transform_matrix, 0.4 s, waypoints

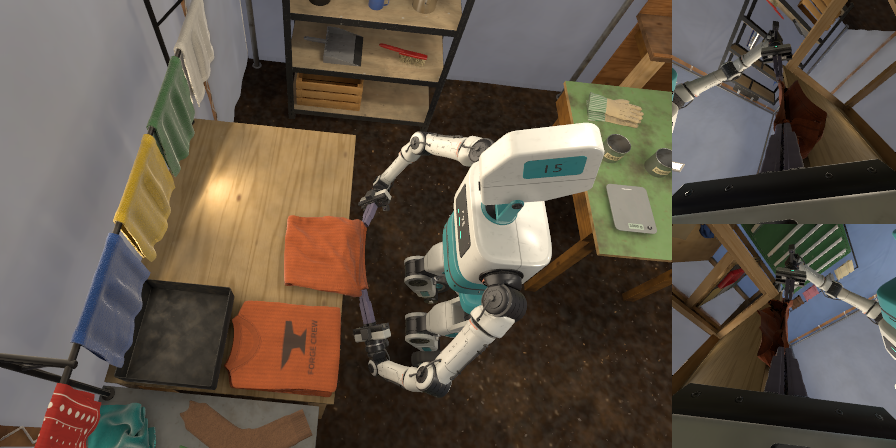R 391 -175 762, 28 91 30, -72 -1 70, 2. L 391 109 761, 28 -91 29, 72 0 -70, 2. Base. Camera 543 628 2304, -2 -46 -89, -100 -6 6
right matrix: -0.638 -0.717 0.281 0.391 0.409 -0.006 0.913 -0.175 -0.652 0.697 0.297 0.762; gripper: 0.002
left matrix: -0.638 0.716 0.283 0.391 -0.406 0.000 -0.914 0.109 -0.654 -0.698 0.291 0.761; gripper: 0.002
base: 0.000 0.000 0.000

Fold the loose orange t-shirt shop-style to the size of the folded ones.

right matrix: -0.532 -0.813 0.236 0.405 0.405 0.001 0.914 -0.174 -0.743 0.582 0.329 0.742; gripper: 0.000
left matrix: -0.525 0.818 0.236 0.404 -0.404 0.005 -0.915 0.108 -0.749 -0.576 0.327 0.741; gripper: 0.001
